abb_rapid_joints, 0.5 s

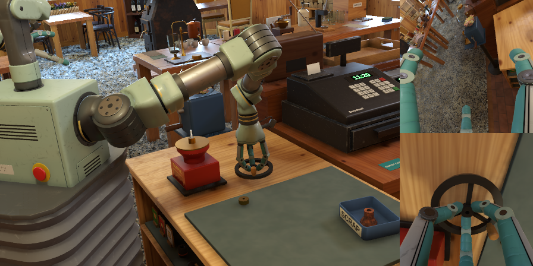R joints -57 130 23 102 -91 54 -1, 471 -401 936, 5 -2 -100, -92 -38 -3, 15, tips 0 -15 147, 14 9 147, -14 7 146. L joints 96 68 -44 144 -130 105 -73, 420 237 1302, 82 -29 -50, -39 -91 -11, 142, tips 0 82 147, 71 -41 147, -71 -41 147. Torso joints 417. Base. Camera -832 -774 1590, 86 36 -36, 35 -93 -10
T_ROB_R: MoveAbsJ [-56.9,130.3,23.4,101.9,-90.9,54.5,-1.4], vmax, fine, tool0;
T_ROB_R: g_MoveTo 15.2;
T_ROB_R: Set_thumb [0.0,-14.6,146.6];
T_ROB_R: Set_index [14.3,8.9,146.8];
T_ROB_R: Set_middle [-13.6,7.3,146.1];
T_ROB_L: MoveAbsJ [96.4,67.6,-43.6,143.9,-130.0,104.5,-72.6], vmax, fine, tool0;
T_ROB_L: g_MoveTo 142.1;
T_ROB_L: Set_thumb [0.0,82.0,146.6];
T_ROB_L: Set_index [71.1,-41.1,146.5];
T_ROB_L: Set_middle [-71.1,-41.0,146.5];
Set_torso [417.1];
Set_base [0.0,0.0,0.0];

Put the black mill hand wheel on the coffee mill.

T_ROB_R: MoveAbsJ [-34.8,129.5,17.3,125.0,-118.4,56.5,18.8], vmax, fine, tool0;
T_ROB_R: g_MoveTo 0.5;
T_ROB_R: Set_thumb [0.0,-0.7,140.6];
T_ROB_R: Set_index [-2.7,-3.1,136.9];
T_ROB_R: Set_middle [2.3,-0.5,137.3];
T_ROB_L: MoveAbsJ [96.1,67.8,-43.7,144.0,-130.1,104.2,-72.6], vmax, fine, tool0;
Set_torso [418.2];
Set_base [-0.2,-0.1,0.0];
